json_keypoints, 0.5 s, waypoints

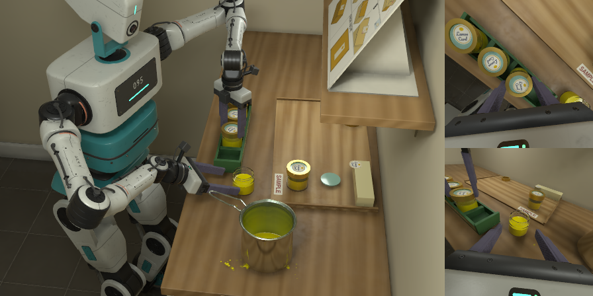R 419 36 56, 51 70 -49, 81 -59 0, 92. L 323 254 80, 0 0 -100, 94 -33 0, 70. Base. Camera 1087 -1220 1290, -38 69 -61, 88 47 -1
{"right": {"points": [357.4, -47.9, 115.5, 374.0, 69.3, 56.1, 464.3, 3.0, 56.2]}, "left": {"points": [322.7, 254.5, 199.7, 365.4, 239.4, 79.7, 280.0, 269.3, 79.7]}, "base": [0.0, 0.0, 0.000]}

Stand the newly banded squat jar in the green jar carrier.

{"right": {"points": [357.3, -48.0, 115.5, 373.9, 69.2, 56.1, 464.2, 2.9, 56.2]}, "left": {"points": [322.6, 254.4, 197.2, 371.0, 237.3, 77.2, 274.3, 271.1, 77.1]}}
